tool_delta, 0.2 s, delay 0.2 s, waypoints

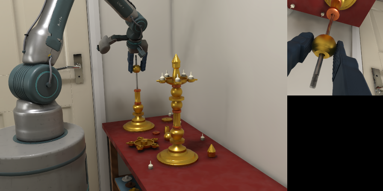R -63 229 1572, -13 88 46, -97 0 -25, 40. Base. Camera 520, -1 22 97, 100 3 0

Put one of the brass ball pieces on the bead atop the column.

R518500533500498500491 B500500500
